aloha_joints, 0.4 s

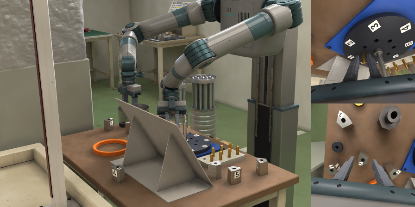R joints 68 46 -94 103 -110 75 -125, 559 -263 79, 0 0 -100, -9 100 0, 60. L joints 74 -7 -124 90 -118 98 -13, 510 19 48, 33 55 -77, -86 52 0, 27. Torso joints 885. Base. Camera 1532 1497 725, -51 -81 -28, -84 54 -3
[1.299, -0.121, -2.161, 1.569, -2.051, 1.711, -0.221, 0.21, 1.189, 0.805, -1.633, 1.797, -1.916, 1.305, -2.183, 0.47, 0.885, 0.000, 0.000, 0.000]

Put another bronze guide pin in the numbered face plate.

[1.319, -0.115, -2.148, 1.598, -2.037, 1.726, -0.214, 0.20, 1.189, 0.805, -1.633, 1.797, -1.916, 1.305, -2.183, 0.47, 0.885, 0.000, 0.000, 0.000]
